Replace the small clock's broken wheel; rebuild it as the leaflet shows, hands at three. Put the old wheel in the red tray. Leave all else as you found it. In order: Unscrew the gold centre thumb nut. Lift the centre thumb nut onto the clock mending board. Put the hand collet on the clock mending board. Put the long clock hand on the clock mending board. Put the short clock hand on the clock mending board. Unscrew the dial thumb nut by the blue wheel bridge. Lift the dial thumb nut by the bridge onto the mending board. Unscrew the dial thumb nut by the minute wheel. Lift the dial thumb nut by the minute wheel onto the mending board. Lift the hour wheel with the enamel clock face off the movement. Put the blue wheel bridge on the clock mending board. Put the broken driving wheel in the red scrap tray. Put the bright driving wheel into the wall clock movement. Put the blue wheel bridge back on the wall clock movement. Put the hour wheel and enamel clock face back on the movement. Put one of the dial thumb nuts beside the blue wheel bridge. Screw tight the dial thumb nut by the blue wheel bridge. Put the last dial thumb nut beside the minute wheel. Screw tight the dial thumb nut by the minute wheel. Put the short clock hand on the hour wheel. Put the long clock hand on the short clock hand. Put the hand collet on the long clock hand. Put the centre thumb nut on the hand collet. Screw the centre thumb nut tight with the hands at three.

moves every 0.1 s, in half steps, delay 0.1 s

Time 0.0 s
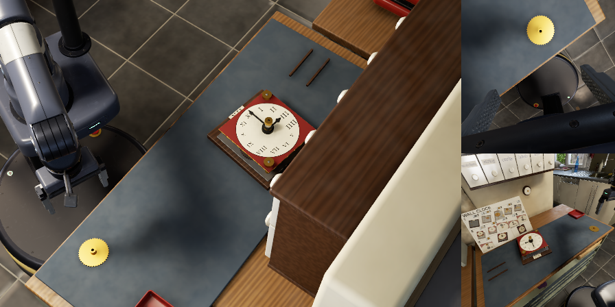C560 R427820408500600501416500446110e393736481

hold
B501500505
B502501517
R500500500 B504503533
B507504548
B508504559
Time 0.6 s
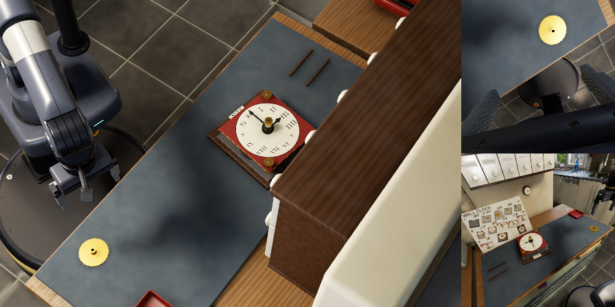C560 R436820412500600501420500440110e396736481

B509505565
B509505565
B508505563
B507504556
B506503542
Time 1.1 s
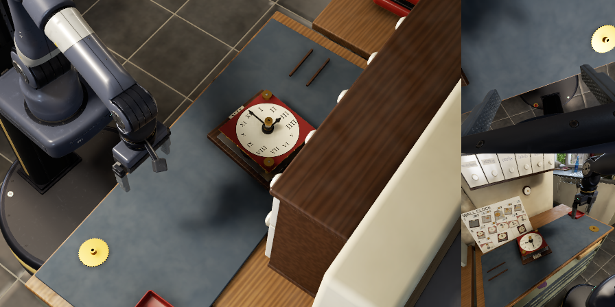C560 R463820426500600500436500423110e408736484

B504502528
hold
hold
hold
hold
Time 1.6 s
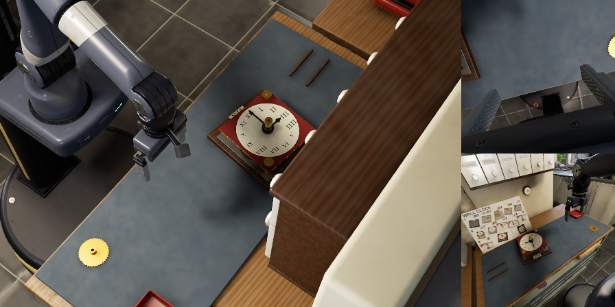C560 R470820432500600500442500419110e412736486

hold
E490499
E465496
E436492
E416489
E417490
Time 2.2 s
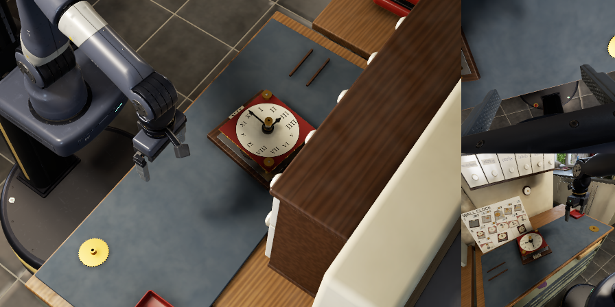C560 R470820432500600500441500419110e412736486

E440493
hold
hold
hold
hold
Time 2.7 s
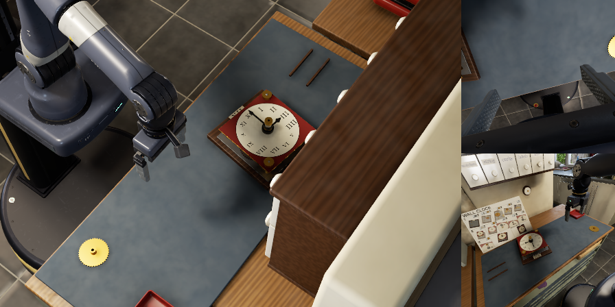C560 R470820432500600500441500419110e412736486

hold
hold
R519490512500530500460
R541482524500558500460
R564486537500568500460
R581496547501568499460
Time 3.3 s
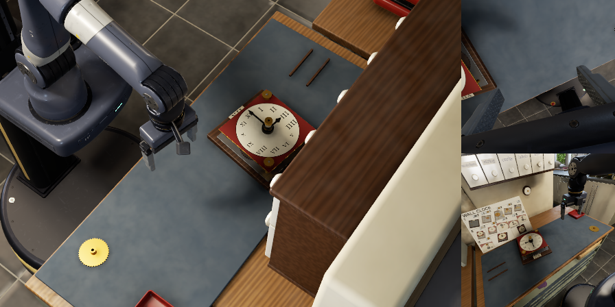C560 R476818435499600500421500438097e413736487

R590500553501570499460
R590500553500570500460
R589500554499570499460
R590500553500570497500
R587500550501568499500
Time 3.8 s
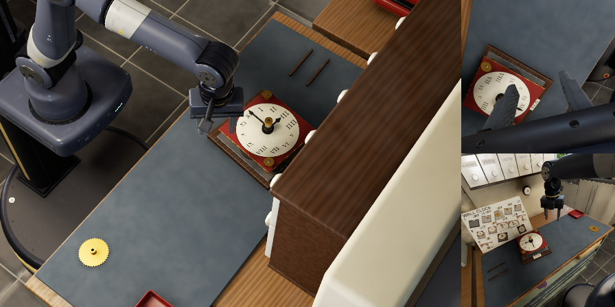C560 R501817450499600500400499500052e426739486

R589504551501570499500
R587514553500570497500
R580528549500570497500
R567550539501570499500
R551568530501570499500
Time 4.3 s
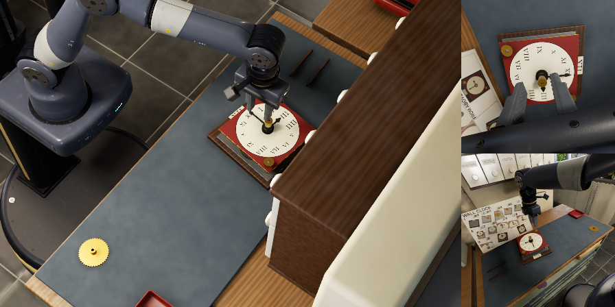C560 R524822463500600500421500562034e443747487

R526562516501568499500
R509546505499564499500
R500524500499540499500
R497506500501514499500
R496498499501502499500
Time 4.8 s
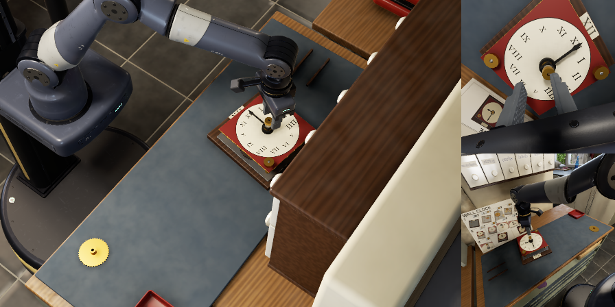C560 R530835467500600500460500592034e452753487

R497498500
R497498503
R494502513500500500500
R491508522
R494524519
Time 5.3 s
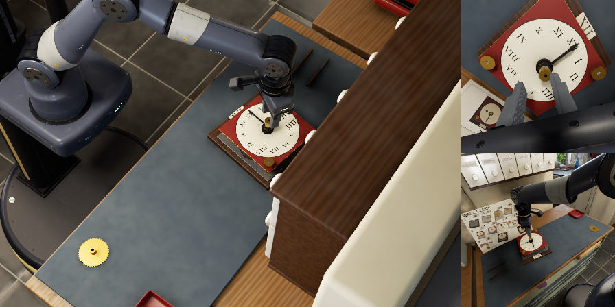C560 R529836468500600500461500592034e451753487

R495540509
R497538503
R497526500
R497512500
hold
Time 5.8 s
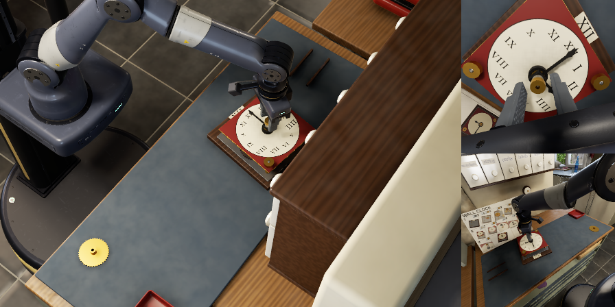C560 R529844470500600500461500592034e453754488

hold
R497498500500500500479
hold
hold
hold
hold
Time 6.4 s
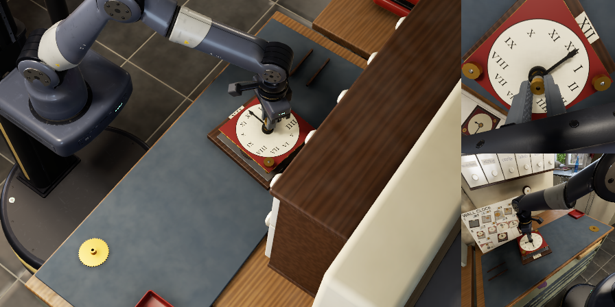C560 R529844470500600500461500592018e453754488

hold
R497498500500500500493
R497498500500500500504
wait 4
R497498500500454500500
R497498500500408500500
R497498500500392500500
R497498500500390500500
R497498500500388500500
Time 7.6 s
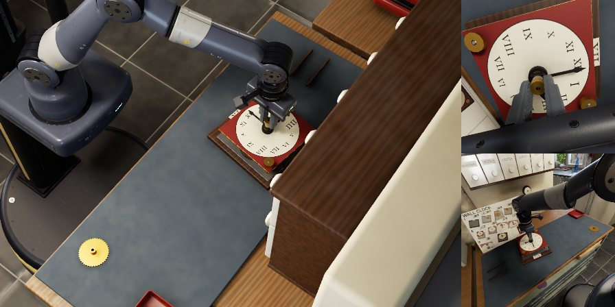C560 R529844470500600500419500559018e453754488

R497498500500390500500
R497498500500390500500
R497498500500388500500
R497498500500388500500
R497498500500388500500
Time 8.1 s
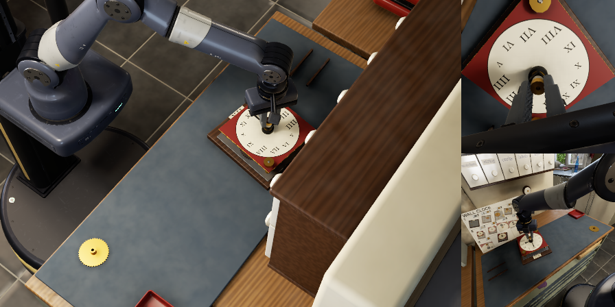C560 R529844470500600500409500459018e453754488

R497498500500392500500
R499498501500390500500
R499498501499388499500
R497498500499390499500
R497498500500390500500
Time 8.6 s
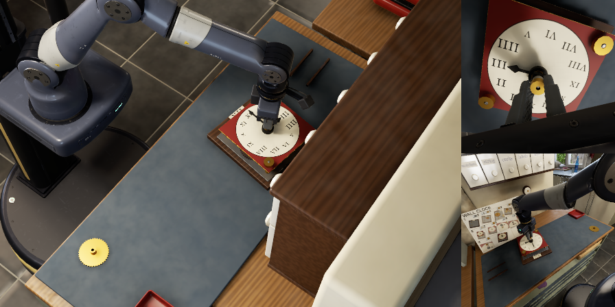C560 R529844470500600501491501400018e453754488

R497498500500388500500
R499498501500390500500
R499498501499390499500
R499498501499390499500
R497498500500388500500
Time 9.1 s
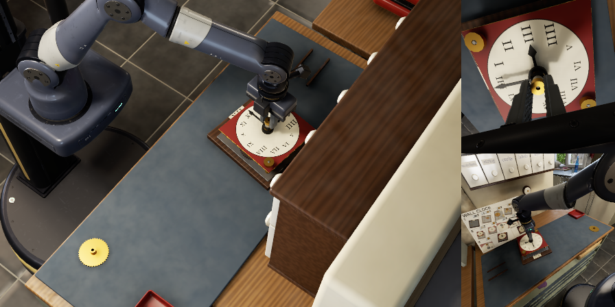C560 R529844470500600501581500442018e453754488

R497498500500390500500
R497498500500390500500
R497498500500390500500
R497498500500390500500
R497498500500390500500
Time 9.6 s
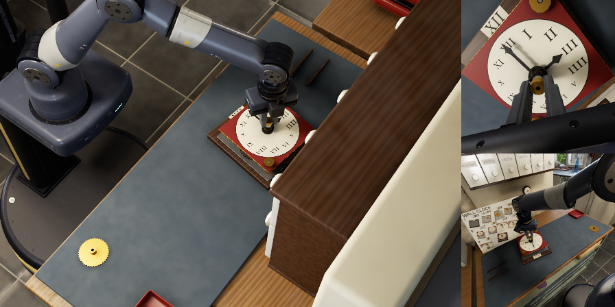C560 R529844470500600500591500541018e453754488

R497498500499398499500
R497498500499436499500
R497498500500476500500
hold
hold
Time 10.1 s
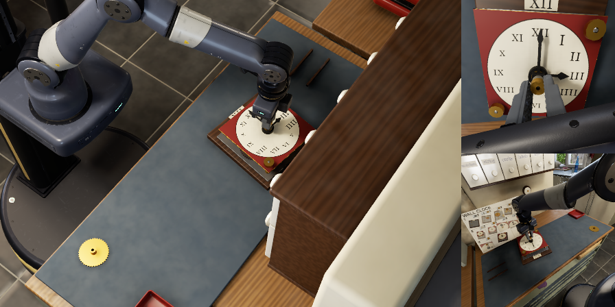C560 R529844470500600500543500590018e453754488

hold
hold
R496498502
R496496502
hold
hold
R496496502500500500510
R496496502500500500508
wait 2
R496500499500526500500
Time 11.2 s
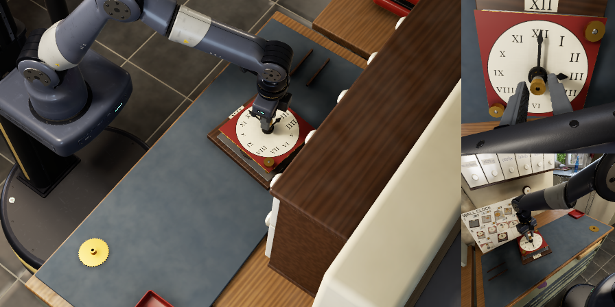C560 R529844471500600500542500591028e453753488

R496498499500572500500
R497498500501604499500
R499498499501612499500
R499498499500612500500
R497498500500612500500
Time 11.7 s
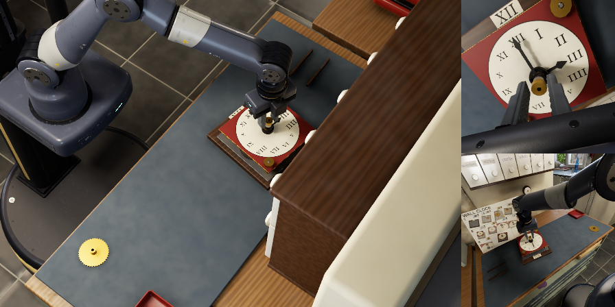C560 R529844471500600500590500544026e452753488

R497498500500614500500
R497498500500614500500
R497500500500612500500
R497500500500612500500
R499498499501612499500
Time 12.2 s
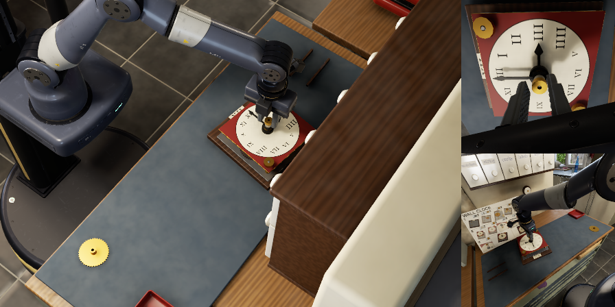C560 R529844471500600500582500442026e452753488

R499498499501614499500
R497498500500612500500
R497498500500612500500
R497498500501612499500
R499498499501614499500
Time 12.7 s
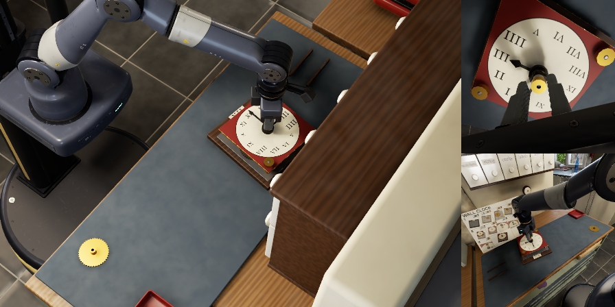C560 R529844471500600500500500400026e452753488

R499498499500612500500
R497498500501612501500
R497498500501612499500
R499498499500612500500
R497498500500614500500
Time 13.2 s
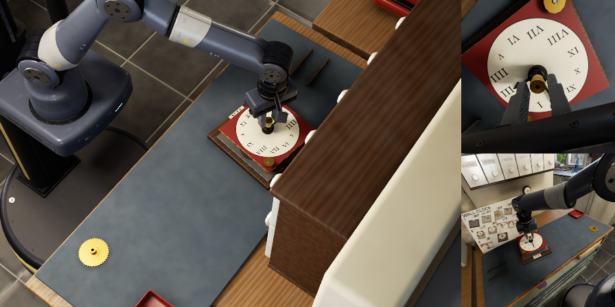C560 R529844471500600500408500462026e453753488

R497500500500612500500
R497498500501590499487
R499498499501540499500
R496498499500510500500
hold
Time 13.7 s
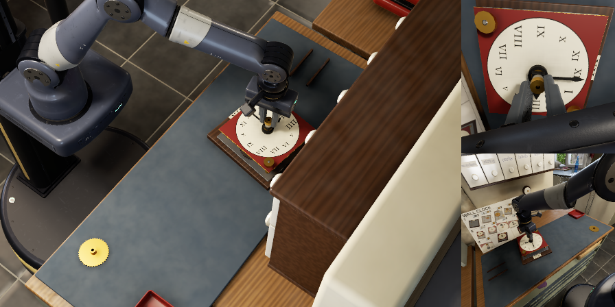C560 R529844471500600501409500542018e453754488

R496498499500474500500
R496498499500428500493
R496498499500396500504
R496498499499388499500
R496498499499386499500
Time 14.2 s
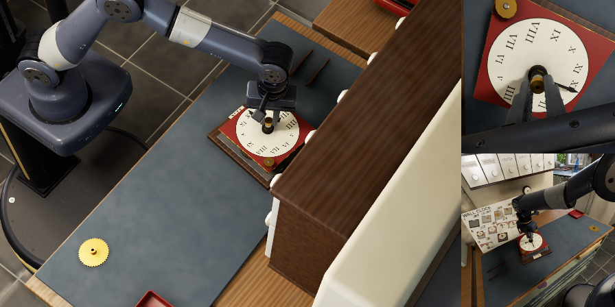C560 R529844471500600501400500498018e453754488

R496498499500388500500
R496498499499388501500
R497498500499388501500
R497498500500386500500
R497498500500386500500
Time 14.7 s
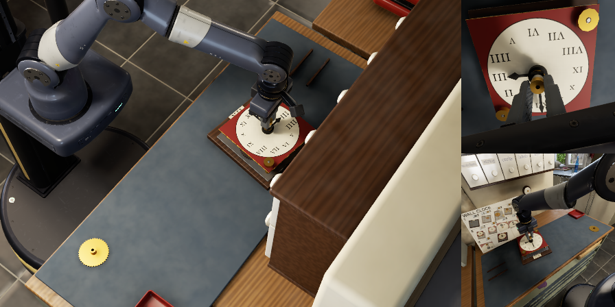C560 R529844470500600500444500417018e453754488

R497498500500388500500
R497498500500386500500
R499498501500388500500
R499498501500388500500
R497498503500386500500
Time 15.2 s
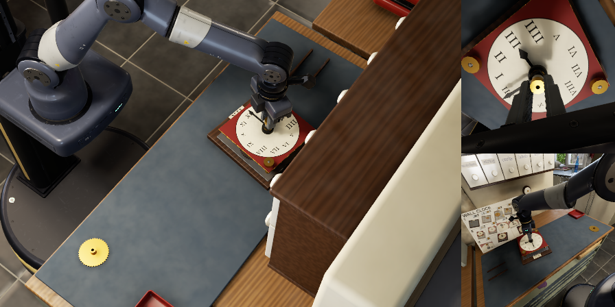C560 R529844470499600500546501411018e453754488

R497498503500386500500
R497498503500388500500
R497498503500386500500
R496498502500388500500
R494498503500388500500
